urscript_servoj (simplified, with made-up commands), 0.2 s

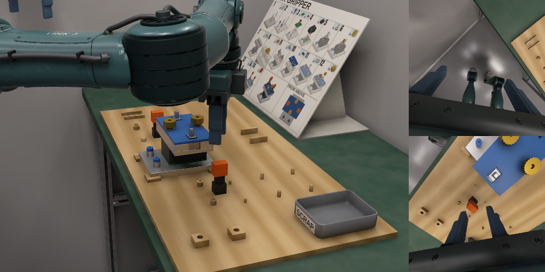R joints 115 78 -114 105 -85 89 -87, 407 -414 121, 0 0 -100, 92 39 0, 36. L joints 116 35 -98 87 -70 98 -128, 490 169 254, 0 0 -100, 0 -100 0, 110. Torso joints 328. Base. Camera -305 -877 484, 75 52 -40, 57 -82 1
right: servoj([2.0045, 1.3601, -1.9812, 1.8363, -1.4824, 1.5602, -1.5188])
right: rq_move(171)
left: servoj([2.0171, 0.6085, -1.7146, 1.5118, -1.2135, 1.7070, -2.2382])
left: rq_move(0)
set_torso([0.328])
set_base([0.000, 0.000, 0.0000])

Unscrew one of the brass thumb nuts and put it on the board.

right: servoj([2.0187, 1.3196, -2.0005, 1.8259, -1.4658, 1.5479, -1.0499])
left: servoj([2.0181, 0.6076, -1.7139, 1.5098, -1.2125, 1.7084, -2.2391])
set_base([0.000, 0.000, -0.0001])
